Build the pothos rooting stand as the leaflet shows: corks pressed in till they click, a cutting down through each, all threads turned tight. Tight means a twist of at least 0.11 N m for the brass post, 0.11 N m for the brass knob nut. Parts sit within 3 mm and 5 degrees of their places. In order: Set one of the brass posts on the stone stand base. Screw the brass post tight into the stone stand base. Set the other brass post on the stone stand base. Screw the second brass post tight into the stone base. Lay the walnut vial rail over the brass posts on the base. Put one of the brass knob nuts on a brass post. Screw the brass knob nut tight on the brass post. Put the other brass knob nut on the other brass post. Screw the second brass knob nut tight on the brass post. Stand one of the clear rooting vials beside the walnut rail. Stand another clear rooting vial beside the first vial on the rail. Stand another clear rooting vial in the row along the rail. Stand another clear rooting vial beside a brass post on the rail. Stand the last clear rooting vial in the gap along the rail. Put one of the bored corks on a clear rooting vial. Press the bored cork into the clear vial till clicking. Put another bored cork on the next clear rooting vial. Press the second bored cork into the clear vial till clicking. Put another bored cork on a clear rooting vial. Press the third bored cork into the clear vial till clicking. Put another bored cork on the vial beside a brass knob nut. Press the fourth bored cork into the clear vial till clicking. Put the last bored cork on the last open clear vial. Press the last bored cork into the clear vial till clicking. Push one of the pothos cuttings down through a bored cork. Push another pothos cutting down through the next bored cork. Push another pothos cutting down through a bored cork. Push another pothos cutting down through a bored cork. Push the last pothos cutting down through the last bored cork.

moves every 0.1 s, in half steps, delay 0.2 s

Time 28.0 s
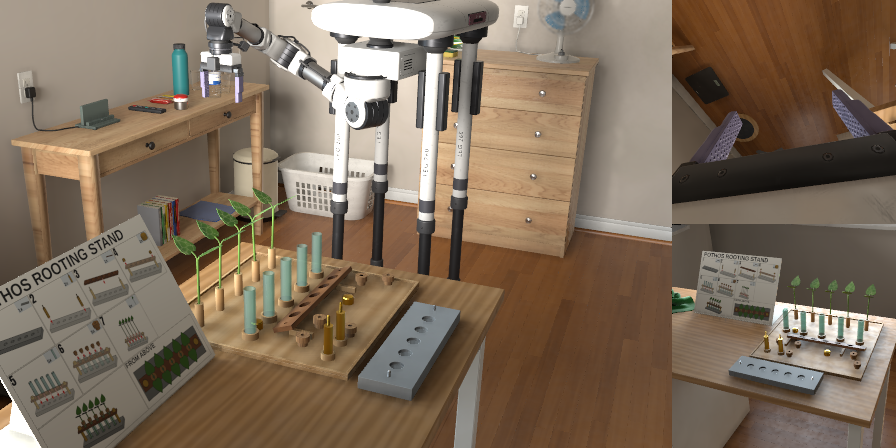C521 R423623816501600501586500449110e465601888

hold
R500494500
R500482500e500482500
R500464500e500464500
R500450500e500452500
R500446500e499452497
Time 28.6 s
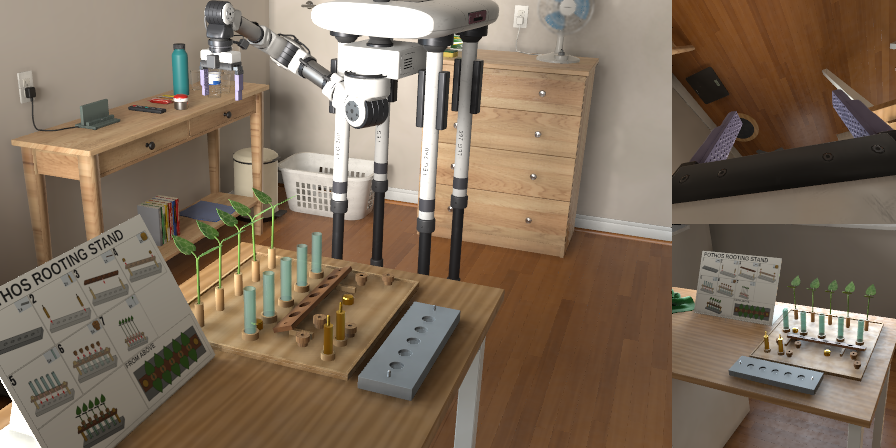C521 R423619816501600501586500449110e465597888

R501450498e499454497
R500458500e500458500
R500460500e500458500
R500464500e501460503
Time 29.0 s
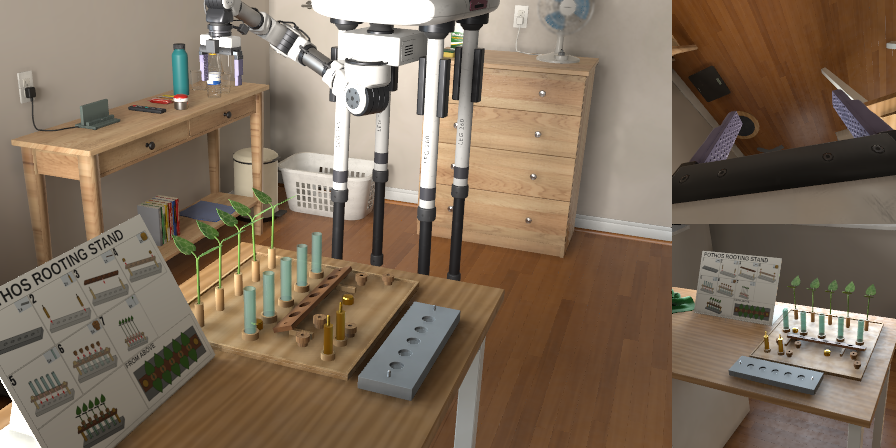C521 R423609816501600501586500449110e465588887

R500474500e501468503
hold
hold
hold
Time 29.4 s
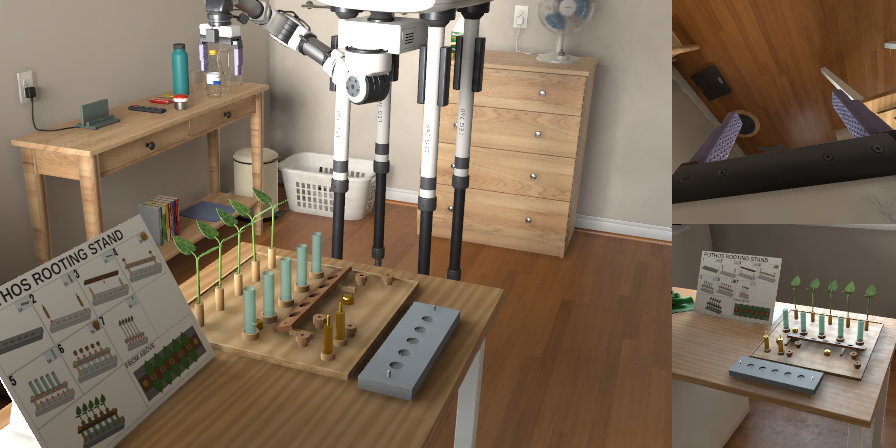C521 R423604816500600501586500449110e465581888

hold
hold
hold
B502503500
B504507500
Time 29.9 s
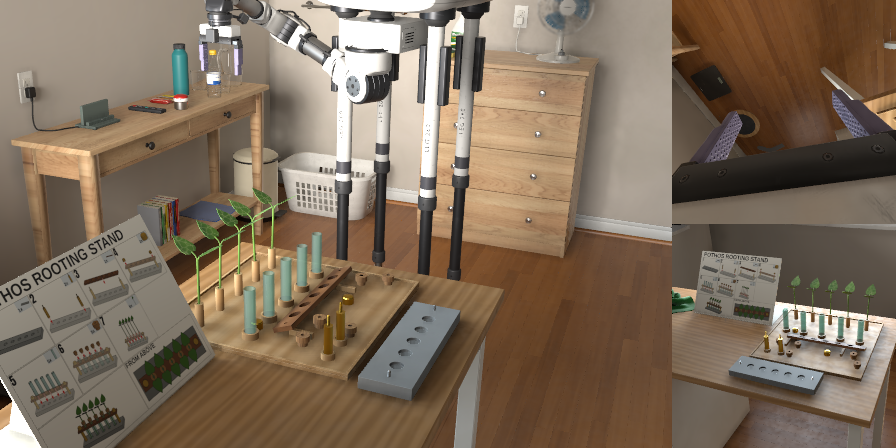C521 R423604816501600501586500449110e465582888

B506512500
B508515500
B510519500
B512522500
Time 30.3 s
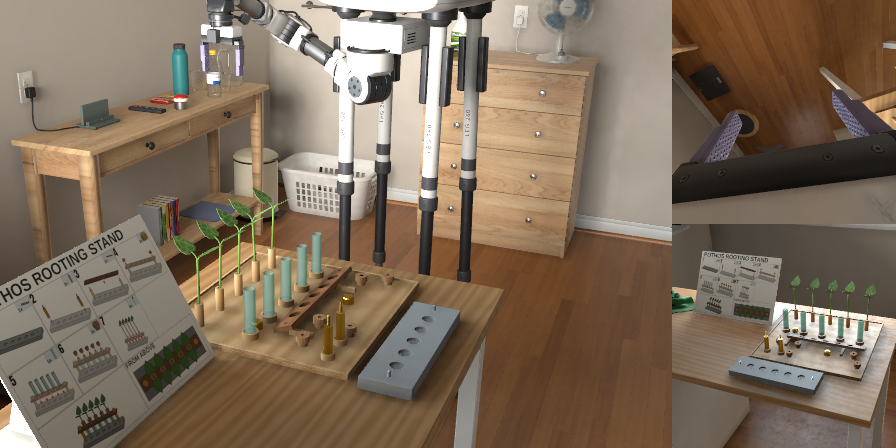C521 R425604812501600500586500449110e467582884

B513526500
B515530500
B517533500
B519535499
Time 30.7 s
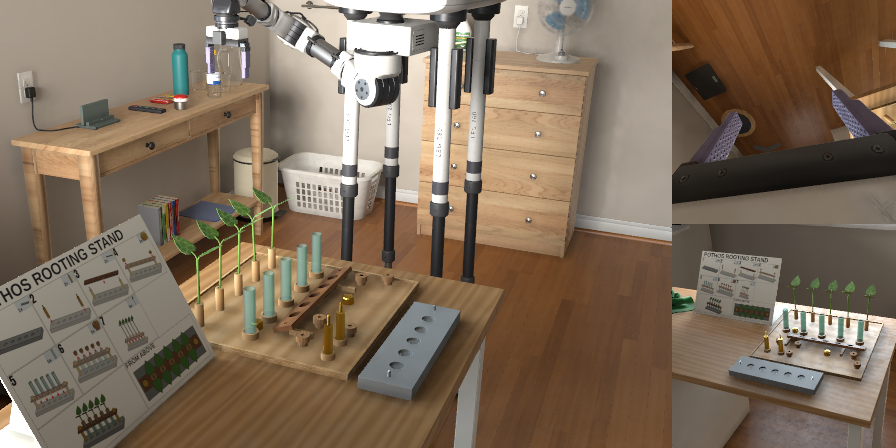C521 R431604803501600500586500449110e473582874

B520538499
B521540500
B522543500
B524544500
